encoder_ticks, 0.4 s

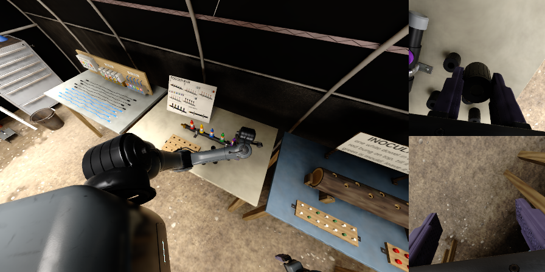R joints 7 -2 -10 92 -2 -99 12, 469 -162 925, 0 0 -100, 0 100 0, 94. L joints 16 20 -12 89 64 -115 93, 478 373 986, 0 0 -100, -53 -85 0, 34. Torso joints 597. Base. Head 73 55. Camera 181 70 1720, 16 55 -82, 96 -29 0
2131,2029,1931,3091,2029,920,2186,94,2229,2275,1913,3057,2774,742,3104,34,597,0,0,2048,2883,2672

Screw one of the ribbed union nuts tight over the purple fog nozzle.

2131,2030,1930,3091,2029,920,2186,94,2283,2269,2077,3028,2541,738,3675,30,597,0,0,2048,2883,2672
